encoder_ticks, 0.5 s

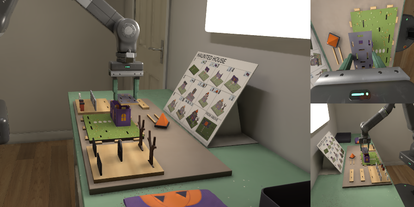R joints 12 42 86 0 52 88, 540 -167 124, 0 -1 -100, -99 17 0, 59. Torso joints 477. Base. Camera 165 -1072 366, 46 85 -26, 88 -47 4
2181,2526,3030,2044,2635,3053,59,477,0,0,2048

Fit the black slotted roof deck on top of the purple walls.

2142,2519,3067,2047,2607,3090,49,477,0,0,2048
